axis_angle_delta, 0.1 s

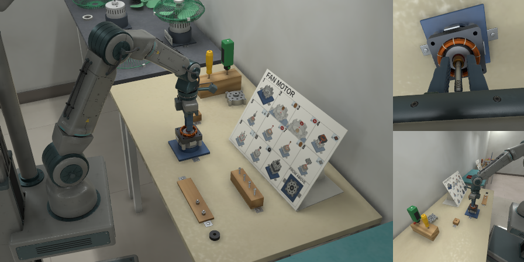R 479 218 104, 0 0 -100, 0 -100 0, 23. Base. Camera 184 -1167 1112, 18 79 -59, 97 -23 -1

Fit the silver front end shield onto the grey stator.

position: 0.0 0.0 2.2; rotation: 0.08 -0.98 0.16 0.1
